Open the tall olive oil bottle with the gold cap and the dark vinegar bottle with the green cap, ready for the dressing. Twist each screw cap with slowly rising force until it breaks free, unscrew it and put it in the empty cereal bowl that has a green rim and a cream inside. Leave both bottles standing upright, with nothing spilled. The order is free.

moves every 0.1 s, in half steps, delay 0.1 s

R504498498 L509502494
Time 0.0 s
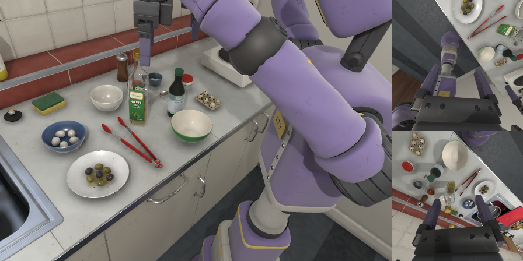C542 R507577431500600500503500400068e560540447 L483564370500600500497500600068e526542343

R504502509508498503500
R505508526520496505500
R506518551539492510500
R505526579560488514500
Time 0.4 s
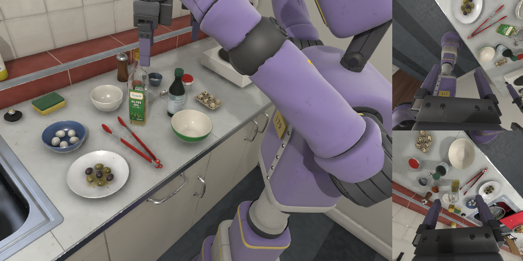C542 R507579436497599511505511401068e561540448 L483564370500600500497500600068e526542343

R506526593573478512500
R506522593580470508500
R503518582582462501500
R499516566579454495500
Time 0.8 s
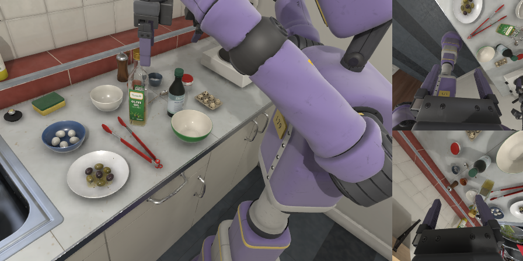C542 R507585456482579559519562424068e566546451 L483564370500600500497500600068e526542343

R493516550576450488500
R488516535573448482500
R483520520570446478500
R477526507565444475500
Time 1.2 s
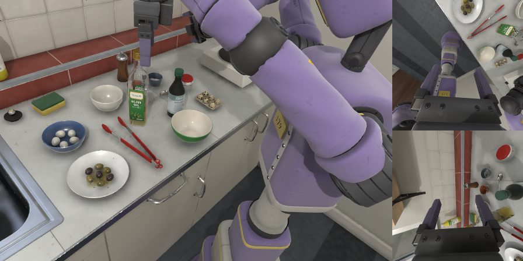C542 R504589467460540582546586481068e568544450 L483564370500600500497500600068e526542343

R471532494563442471500
R469538481561440470500
R469544471558438470500
R469548462557436469500
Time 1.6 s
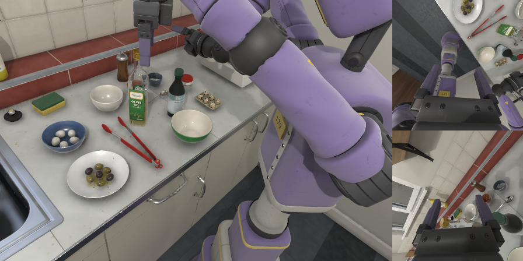C542 R497597465430515570558569544068e561546451 L483564370500600500497500600068e526542343

R470554453555436468500e469532504
R472560447555434468500e472532504
R476562445552436469500e479532503
R480560445547440473500e482530503
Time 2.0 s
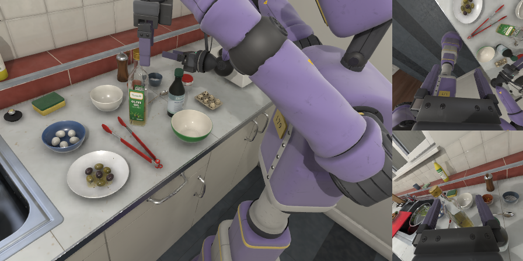C542 R489610455407511534536528589068e555553452 L483564370500600500497500600068e526542343

R486550454537450478500
R494536468525464483500
R500520481514478490500
R502506489
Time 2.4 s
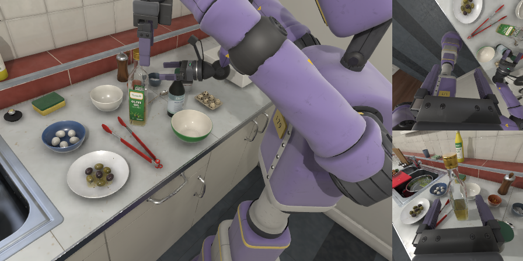C542 R486620447402520506507501600068e551558452 L483564370500600500497500600068e526542343

hold
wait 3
R504496498
R505494496
R505494496
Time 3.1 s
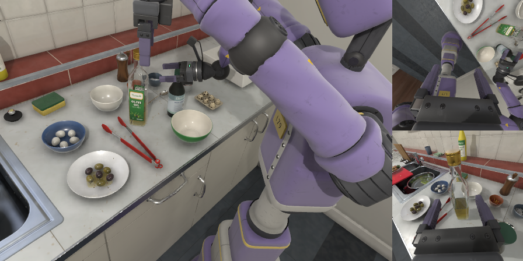C542 R486620446402521505505501600068e551558452 L483564370500600500497500600068e526542343

hold
hold
hold
Re508506503
Re519510507
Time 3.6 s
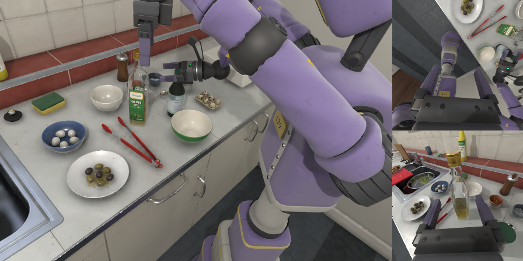C542 R486620446402521505505501600068e551557452 L483564370500600500497500600068e526542343

Re522514509
R494504499e526526511
R480512497502500501500e528544512
R469518497e535568512
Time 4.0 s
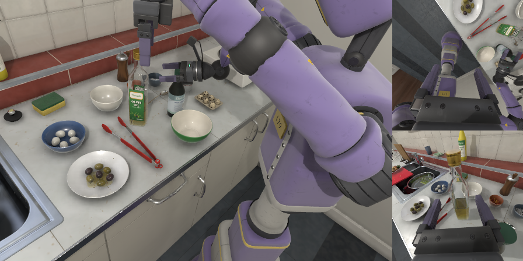C542 R485621446402521505505501600068e556561454 L483564370500600500497500600068e526542343

R464522501e564610507
R467522508501500498500e570626494
R468520502
R468520499
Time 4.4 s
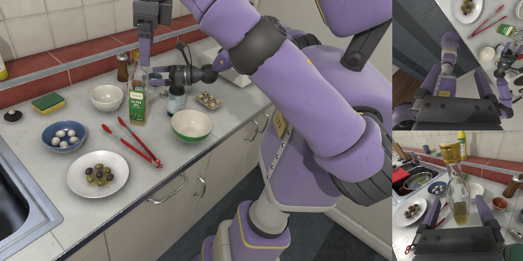C542 R477626447402521505505500600068e567581455 L483564370500600500497500600068e526542343

R464520497
R464520497
R466520498
R471518498
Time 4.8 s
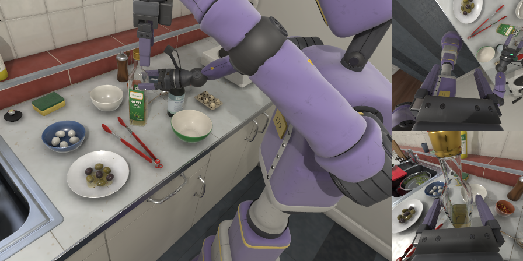C542 R468631447402521505505499600068e565595450 L483564370500600500497500600068e526542343

R478516498
R488508497
R497500498
hold
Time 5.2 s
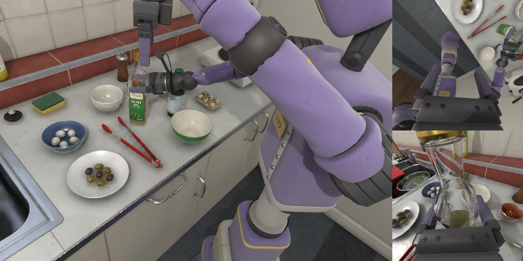C542 R462634447402521505505500600068e561602445 L483564370500600500497500600068e526542343

R504496498500500500460
R504496498500500500460
R504496498502500501460
R504496498502500501490
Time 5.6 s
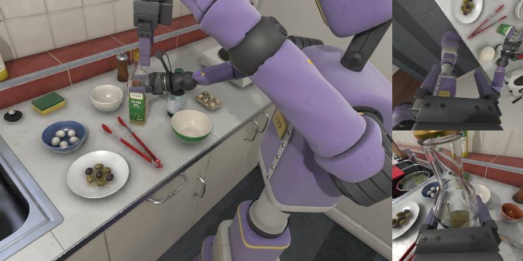C542 R462635447402521504505500600062e561603445 L483564370500600500497500600068e526542343

R502496497500500500490
R502496497500500500490
R503496495502500501500
hold
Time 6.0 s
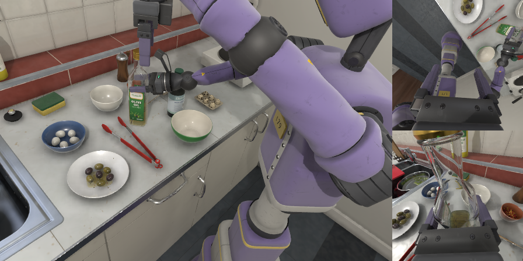C542 R462635447402521504505500600062e561603445 L483564370500600500497500600068e526542343

hold
hold
R504496498
hold
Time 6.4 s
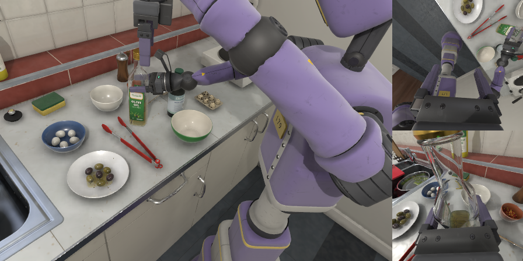C542 R462635447402521504505500600062e561603445 L483564370500600500497500600068e526542343

hold
hold
R502480497 L510510495500508500476e480500460
R503462495 L515520495502516501500e467496435
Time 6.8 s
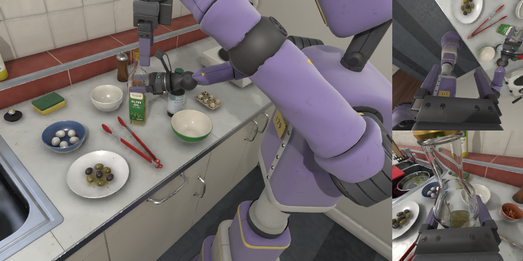C542 R462635447402521504504500600062e561603445 L483564370500600500497500600068e526542343

R505438480501494503500 L517528492502520501500
R512422458501488503500 L520534491500526500500
R521440433502478501500 L521534492500528500500
R527470408502468501500 L519534496503528499500
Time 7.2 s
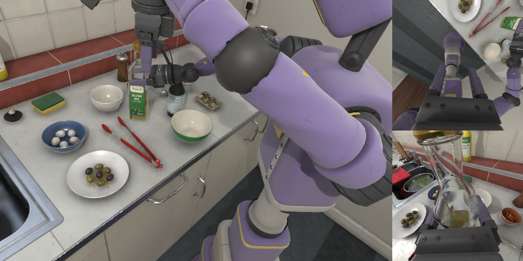C542 R463624443402522500500500600062e561590452 L485570370500600500513501599044e520542330

R529488393501462503500 L517534496503528499500
R529494389499462502500 L514534497500528500500
R532496388499462502500 L515532498500528500500
R535494387501462503500 L515532498500528500500
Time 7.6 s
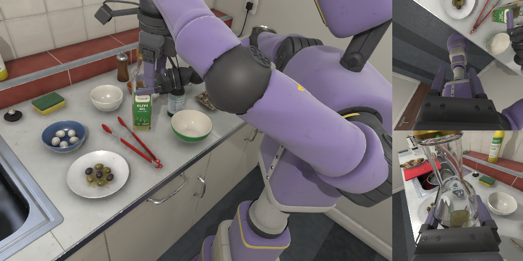C542 R469621422405521475475500597062e562588453 L487578370500600500534500594044e517545324

R536494386502462501500 L514530497500526500500
R536494386500464500500 L514524497500520500500
R536494386500464500500 L509514496500512500500
R536496386500464500500
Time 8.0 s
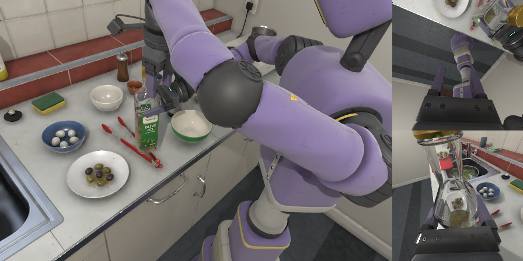C542 R476621398416521451450499586062e560592451 L490585371499600500552500586044e516548321

R535494390499466502500
R534494396499466502500
R530494417500472500500
R523494444500482500500
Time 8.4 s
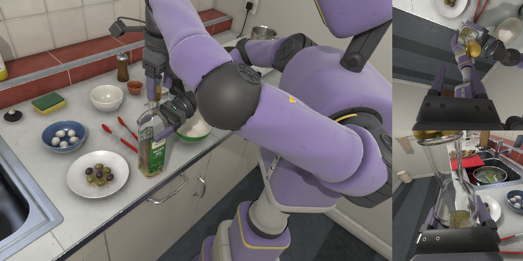C542 R483621374431521431429499571062e551595447 L490585370500600500553500585044e515549321

R515496469500490500500
R507496488
hold
hold
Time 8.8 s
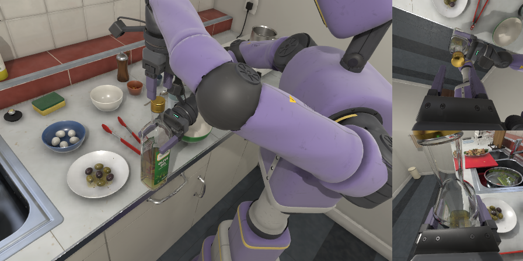C542 R486621367437521425424500564062e548595446 L490585370500600500553500585044e516549321

hold
hold
R502496497
R503498495 L509498494
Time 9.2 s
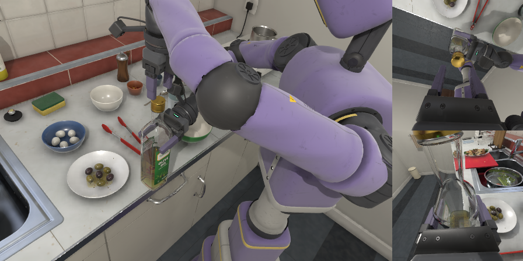C542 R486621367437521425423500564062e547595446 L490585370500600500553500585044e516549321

hold
hold
R503496499
hold
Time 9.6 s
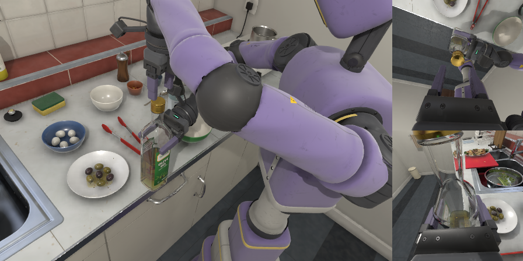C542 R486621366437521425423500564062e547595446 L490585370500600500553500585044e515548320

hold
L502510497
L498524499
L497532501
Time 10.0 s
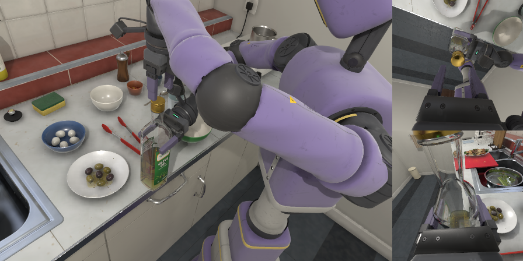C542 R486621367437521425423500564062e547595446 L490586370500600500553500585044e515549320

L500536500501500498500
L502534497
L502530497
L504518498
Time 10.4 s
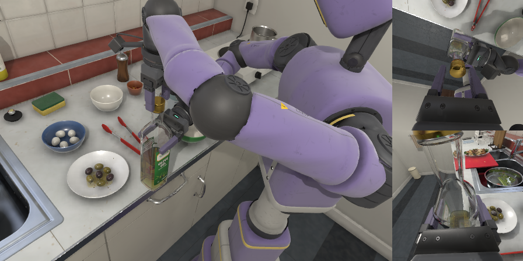C542 R486621367437521425423500564062e547595446 L489594371501600500553500585044e514553320

hold
hold
L505498496500500500460
L505498496500500500460
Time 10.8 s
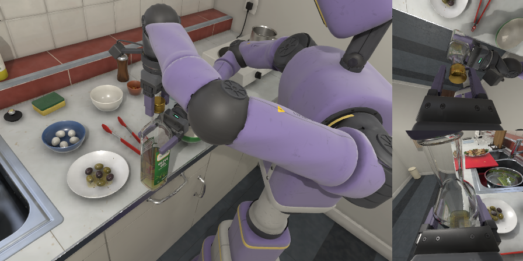C542 R486621367437521425423500564062e547595446 L489596371501600500553499585044e514554320

L504498498502500501460
L504498498502500501460
hold
hold
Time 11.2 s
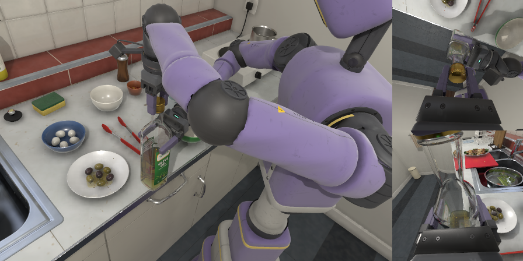C542 R486621367437521425423500564062e547595446 L489596371500600501553499585032e514554319

hold
hold
hold
hold
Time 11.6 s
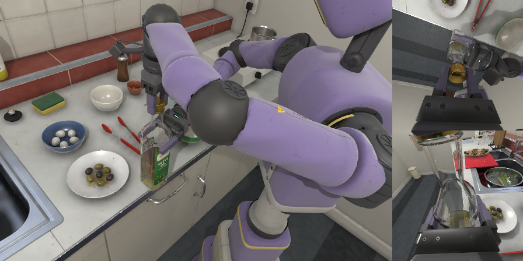C542 R486621367437521425423500564062e547595446 L489596371500600501553499585031e514554319

hold
hold
L502498497500498500500
hold
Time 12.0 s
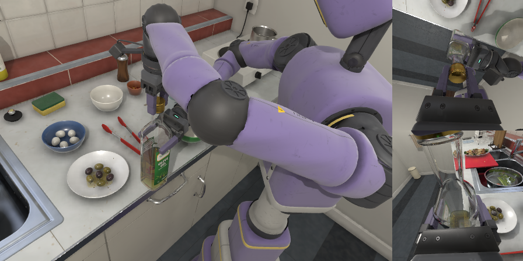C542 R486621367437521425423500564062e547595446 L489596371500600501553499585031e514554319

hold
L505498496499498502500
hold
hold
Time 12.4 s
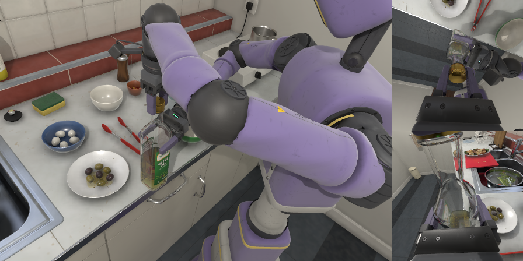C542 R486621367437521425423500564062e547595446 L489596371501600500552500585031e514554320

L502500497500496500500
hold
hold
L504498498501494503500
